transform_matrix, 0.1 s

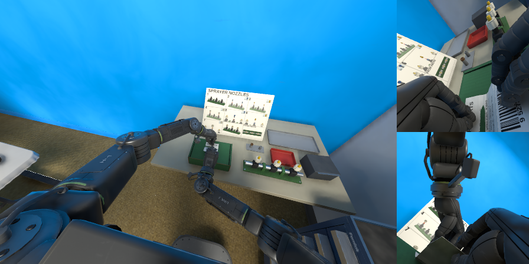R 545 48 112, 86 -2 -50, 50 -6 86, 1, tips 12 32 104, 18 45 105, 3 46 105, -11 43 101, -23 42 92. L 618 49 82, -1 -13 -99, -49 86 -11, 0, tips 12 -38 103, 20 -41 105, 3 -41 104, -11 -42 102, -23 -44 92. Base. Camera 131 18 701, 66 15 -73, 22 -98 0
right matrix: 0.048 0.502 0.863 0.545 0.998 -0.061 -0.020 0.048 0.043 0.863 -0.504 0.112; gripper: 0.001; thumb: 0.012 0.032 0.104; index: 0.018 0.045 0.105; middle: 0.003 0.046 0.105; ring: -0.011 0.043 0.101; little: -0.023 0.042 0.092
left matrix: -0.871 -0.491 -0.008 0.618 -0.487 0.865 -0.125 0.049 0.069 -0.105 -0.992 0.082; gripper: 0.000; thumb: 0.012 -0.038 0.103; index: 0.020 -0.041 0.105; middle: 0.003 -0.041 0.104; ring: -0.011 -0.042 0.102; little: -0.023 -0.044 0.092
base: 0.000 0.000 0.000

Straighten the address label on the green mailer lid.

right matrix: 0.049 0.503 0.863 0.538 0.998 -0.062 -0.020 0.048 0.043 0.862 -0.505 0.110; gripper: 0.023; thumb: 0.013 0.018 0.104; index: 0.018 0.058 0.105; middle: 0.003 0.058 0.105; ring: -0.010 0.055 0.101; little: -0.024 0.058 0.092
left matrix: -0.870 -0.492 -0.010 0.618 -0.487 0.864 -0.125 0.050 0.070 -0.104 -0.992 0.080; thumb: 0.015 -0.054 0.095; index: 0.017 -0.030 0.100; middle: 0.004 -0.037 0.103; ring: -0.011 -0.043 0.102
